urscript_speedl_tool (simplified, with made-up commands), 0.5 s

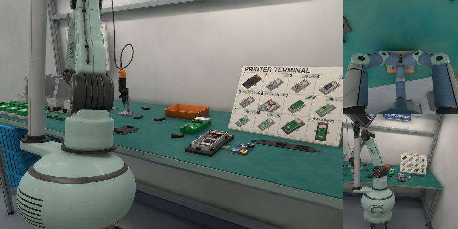R -404 363 1178, 8 99 7, 21 5 -98, 7, tips 0 -12 132, 10 5 132, -9 5 132. Base. Camera 1172, -1 25 97, 100 4 0

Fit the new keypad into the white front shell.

speedl(in_tool([0.009, -0.005, -0.099, 0.01, 0.01, -0.02]), a=5)
rq_move(255)
set_thumb([0.000, -0.004, 0.002])
set_index([0.002, 0.001, 0.001])
set_middle([0.000, 0.000, 0.000])
set_base([0.000, 0.000, 0.000])
